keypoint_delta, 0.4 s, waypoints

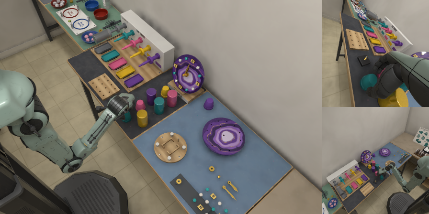R -177 1136 755, 0 100 0, 14 0 99, 59, tips 19 17 149, 30 95 150, 9 95 149, -13 48 80. Base. Camera 1210, 1 82 57, 100 -1 0

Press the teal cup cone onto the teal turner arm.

R501540499500501505499501496t500500500i500500500m500500500r500500500 B500500500
